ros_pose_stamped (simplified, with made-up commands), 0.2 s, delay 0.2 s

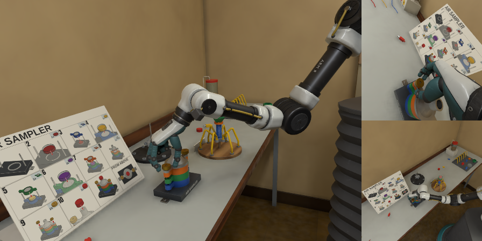R 578 -342 111, 1 0 -100, 98 -20 1, 35, tips 14 22 124, 25 73 126, 6 71 125, -10 41 58, -22 40 52. Base. Camera 796 371 461, -35 -90 -28, -92 38 -7
pose: {position: {x: 0.5777, y: -0.3423, z: 0.1110}, orientation: {x: 0.776, y: 0.631, z: 0.003, w: 0.001}}
gripper: {position: 0.0354}
thumb: {thumb_x: 0.0136, thumb_y: 0.0219, thumb_z: 0.1243}
index: {index_x: 0.0249, index_y: 0.0733, index_z: 0.1261}
middle: {middle_x: 0.0058, middle_y: 0.0712, middle_z: 0.1247}
ring: {ring_x: -0.0100, ring_y: 0.0405, ring_z: 0.0579}
little: {little_x: -0.0216, little_y: 0.0396, little_z: 0.0523}
base: {forward: 0.0000, left: 0.0000, turn_left: 0.000}

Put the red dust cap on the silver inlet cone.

pose: {position: {x: 0.5770, y: -0.3435, z: 0.1243}, orientation: {x: 0.776, y: 0.631, z: 0.002, w: 0.001}}
gripper: {position: 0.0364}
thumb: {thumb_x: 0.0150, thumb_y: 0.0211, thumb_z: 0.1243}
index: {index_x: 0.0242, index_y: 0.0724, index_z: 0.1256}
middle: {middle_x: 0.0059, middle_y: 0.0721, middle_z: 0.1252}
ring: {ring_x: -0.0100, ring_y: 0.0402, ring_z: 0.0630}
little: {little_x: -0.0216, little_y: 0.0394, little_z: 0.0591}
